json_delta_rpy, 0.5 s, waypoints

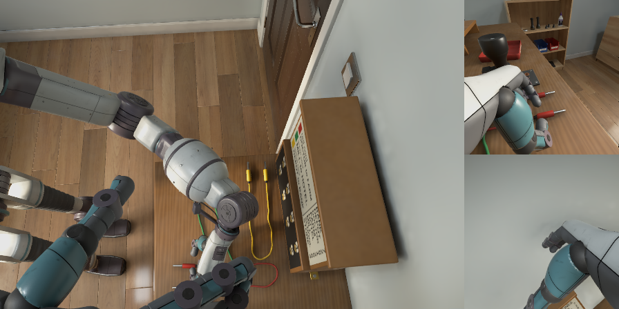R 600 -157 761, 58 74 -34, 81 -56 17, 119, tips 21 -14 152, 30 130 154, 6 130 155. L 552 -131 29, -48 -2 -88, -3 100 0, 14, tips 24 -34 133, 26 -82 135, 8 -54 93. Base. Camera 649 -205 1078, 1 37 -93, 100 3 2

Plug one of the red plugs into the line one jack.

{"right": {"position": {"x": 1.0, "y": -0.3, "z": -0.5}, "thumb": {"thumb_x": -0.1, "thumb_y": 0.0, "thumb_z": 0.0}, "middle": {"middle_x": -0.1, "middle_y": 0.0, "middle_z": 0.0}}, "left": {"position": {"x": -2.4, "y": -5.7, "z": -24.0}, "rotation": {"roll": 0.0, "pitch": 0.1, "yaw": -0.5}, "thumb": {"thumb_x": -0.1, "thumb_y": 0.1, "thumb_z": 0.0}, "index": {"index_x": 0.0, "index_y": -0.2, "index_z": 0.1}, "middle": {"middle_x": 0.0, "middle_y": -0.5, "middle_z": 0.0}}, "base": {"forward": 0.1, "left": -0.1, "turn_left": 0.0}}
